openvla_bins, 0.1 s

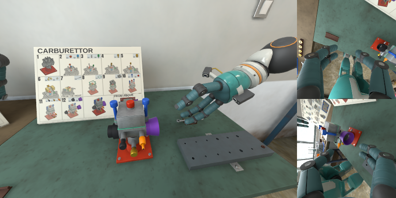R 94 33 255, -83 54 16, 45 47 76, 64, tips 0 -41 146, 12 40 146, -12 40 147. L -274 -6 145, 0 87 49, 88 -24 42, 44, tips 0 31 146, 12 -30 147, -12 -30 147. Base. Head -9 29. Camera 284, 0 -88 -48

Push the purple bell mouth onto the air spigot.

138 121 124 120 149 113 132 128 128 128 128 128 128 128 128 128 128 128 128 128 128 128 88 128 128 128 128 128 128 128 128 128 128 128 128 128 128
